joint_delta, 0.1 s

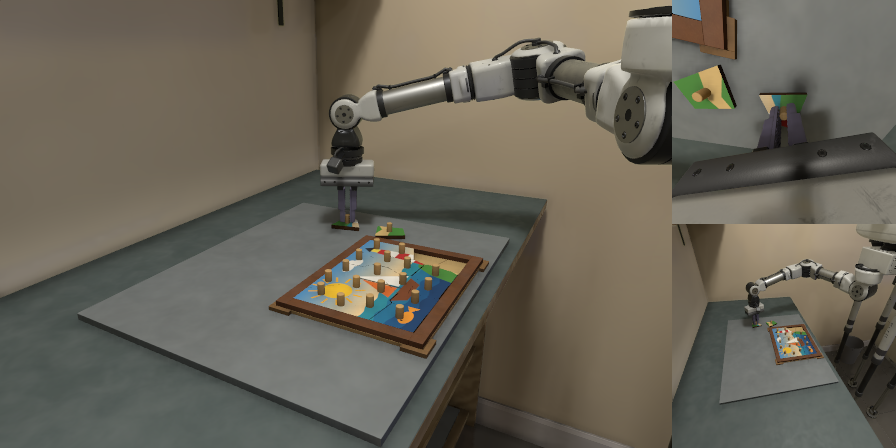R joints 63 96 -104 83 97 -76 84, 779 -223 37, 0 0 -100, 90 43 0, 10. Torso joints 632. Base. Camera 294 650 390, 48 -81 -35, -86 -50 -1

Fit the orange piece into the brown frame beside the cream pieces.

R503509510503507489500490
